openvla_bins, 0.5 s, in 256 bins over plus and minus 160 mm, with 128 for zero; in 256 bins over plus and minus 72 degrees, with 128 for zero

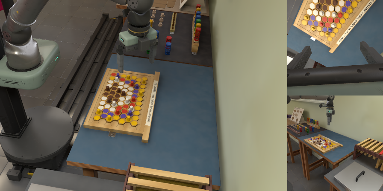R -23 -106 925, -6 74 67, 85 -31 43, 110. Base. Camera 779, 6 -74 -67

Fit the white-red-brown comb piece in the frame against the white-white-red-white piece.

done
